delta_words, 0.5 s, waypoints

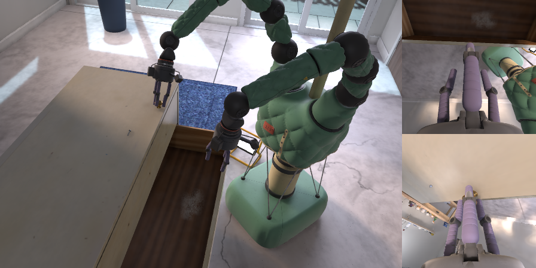R -133 785 1024, -15 83 -54, 23 56 79, 30. L 98 795 734, -13 99 3, -32 -7 95, 62. Camera 1692, 3 68 73, 100 -5 0

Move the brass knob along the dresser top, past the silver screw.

R down 8 tipright 1 open 11 L right 0 tipaway 0
